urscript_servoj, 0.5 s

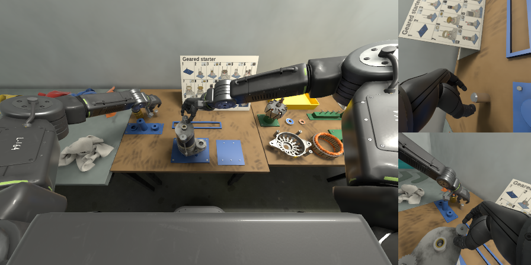R joints 103 27 -119 107 70 -20 75, 480 57 206, -25 43 -86, 86 51 1, 20, tips 13 16 105, 13 62 105, 5 37 62, -9 34 55, -18 33 50. L joints 82 39 -115 71 57 -24 16, 665 252 67, 23 29 -93, -79 62 0, 21, tips 13 -16 104, 13 -63 106, 5 -37 63, -8 -34 56, -18 -33 50. Torso joints 747. Base. Head 0 56. Camera 125 1 625, 56 0 -83, 0 -100 0
servoj([1.7897, 0.4768, -2.0762, 1.8666, 1.2230, -0.3566, 1.3012]) # right
rq_move(190) # right
set_thumb([0.013, 0.016, 0.105]) # right
set_index([0.013, 0.062, 0.105]) # right
set_middle([0.005, 0.037, 0.062]) # right
set_ring([-0.009, 0.034, 0.055]) # right
set_little([-0.018, 0.033, 0.050]) # right
servoj([1.4351, 0.6729, -2.0026, 1.2351, 1.0024, -0.4137, 0.2800]) # left
rq_move(189) # left
set_thumb([0.013, -0.016, 0.104]) # left
set_index([0.013, -0.063, 0.106]) # left
set_middle([0.005, -0.037, 0.063]) # left
set_ring([-0.008, -0.034, 0.056]) # left
set_little([-0.018, -0.033, 0.050]) # left
set_torso([0.747])
set_base([0.000, 0.000, 0.0000])
set_head([0.0004, 0.9784])

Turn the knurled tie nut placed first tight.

servoj([1.7877, 0.4777, -2.0760, 1.8669, 1.2188, -0.3653, 1.3107]) # right
rq_move(255) # right
set_thumb([0.012, 0.024, 0.105]) # right
set_index([0.013, 0.055, 0.105]) # right
set_little([-0.018, 0.032, 0.050]) # right
servoj([1.4352, 0.6721, -2.0031, 1.2338, 1.0046, -0.4131, 0.2783]) # left
rq_move(190) # left
set_thumb([0.012, -0.016, 0.104]) # left
set_base([0.000, 0.000, 0.0001])
set_head([0.0012, 0.9760])
